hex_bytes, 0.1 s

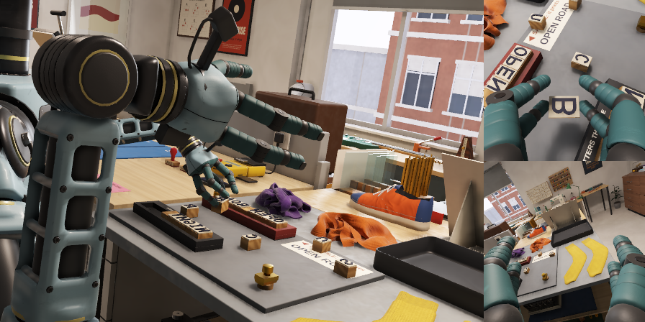R 36 60 610, 74 12 67, 59 37 -72, 112, tips 19 -66 131, 19 66 131, -19 66 131, -19 -66 131. L 2 345 1325, 67 68 -29, -43 5 -90, 32, tips 19 24 131, 19 -24 131, -19 -27 132, -19 26 132. Base. Camera 458, 2 19 98, 99 -13 0

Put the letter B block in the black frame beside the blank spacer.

80080080080080080000080080080080080080080080080080080080076B86A75878781189EB5E800800800800800800800800800800800800800800800
